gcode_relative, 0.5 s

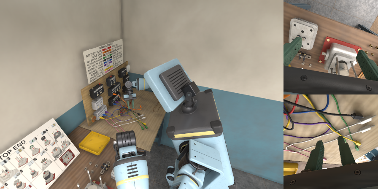R 552 -312 92, -24 38 -89, -84 -55 0, 29. L 340 335 229, 0 0 -100, -1 100 0, 110. Base. Camera 194 680 870, 22 -83 -52, -96 -28 4

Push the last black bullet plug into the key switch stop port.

T1 G91 G1 X-36.8 Y-35.8 Z-24.8 A0.7 B0.1 C25.7 S28.6
